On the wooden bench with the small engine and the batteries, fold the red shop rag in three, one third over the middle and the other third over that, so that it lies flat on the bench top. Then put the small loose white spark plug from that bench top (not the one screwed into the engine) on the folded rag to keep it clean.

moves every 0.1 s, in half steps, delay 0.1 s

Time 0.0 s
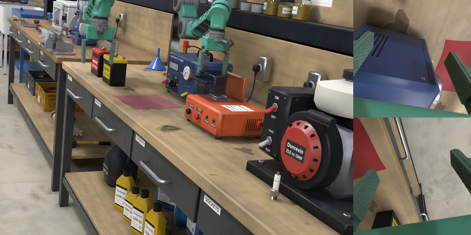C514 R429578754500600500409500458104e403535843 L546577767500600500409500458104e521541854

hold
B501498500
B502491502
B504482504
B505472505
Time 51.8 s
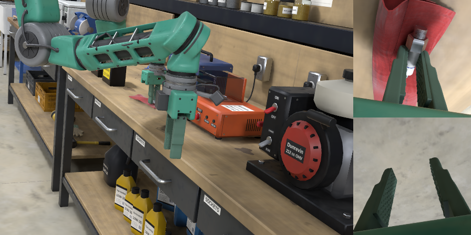C514 R508581501500600500523500403047e427536547 L489617757500600500418500442014e455550669

hold
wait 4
L500500500500500500515
hold
hold
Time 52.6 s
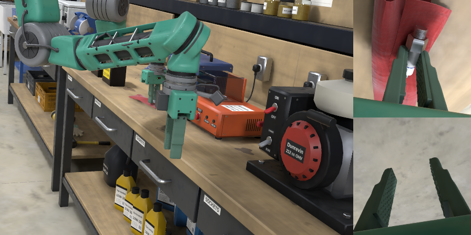C514 R508581501500600500523500403047e427536547 L489617757500600500418500443014e455550669

hold
hold
hold
L500492500
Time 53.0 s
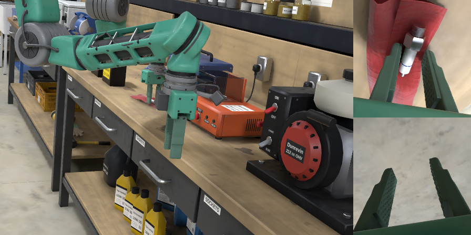C514 R508581501500600500523500403047e427536547 L489617757500600500418500443029e455550669

L500474500
L497448499
L491422490
L476408476500500500531
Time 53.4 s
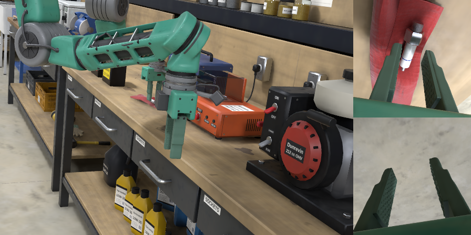C514 R508581501500600500523500403047e427536547 L489610757500600500418500443029e455550668

L457412455
L442420440
L436428436
L440434441
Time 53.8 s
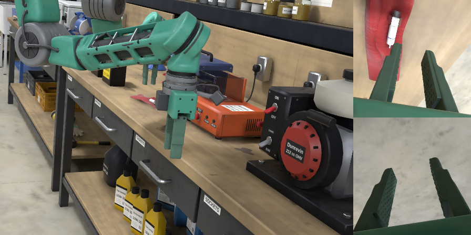C514 R508581501500600500523500403047e427536547 L482594749500600500418501443030e452549661

L454450453
L469466468
L485484484
hold
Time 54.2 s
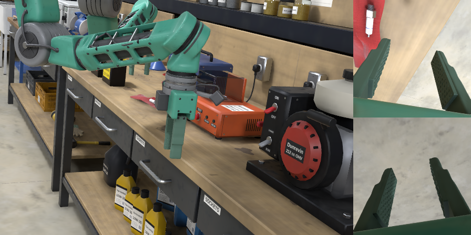C514 R508581501500600500523500403047e427536547 L472583739500600500418500443060e449547652

hold
hold
hold
hold
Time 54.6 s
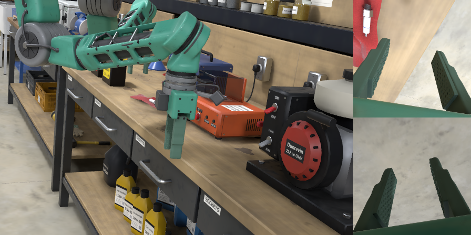C514 R508581501500600500523500403047e427536547 L472583739500600500418500443060e449547652

hold
hold
hold
hold
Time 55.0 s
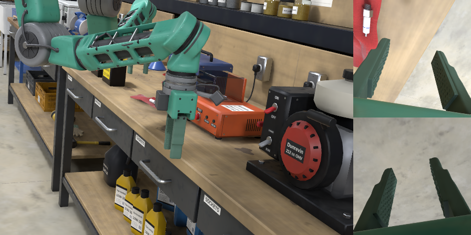C514 R508581501500600500523500403047e427536547 L472583739500600500418500443060e449547652

hold
hold
hold
hold
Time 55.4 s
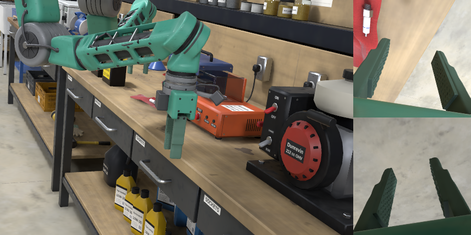C514 R508581501500600500523500403047e427536547 L472583739500600500418500443060e449547652

done
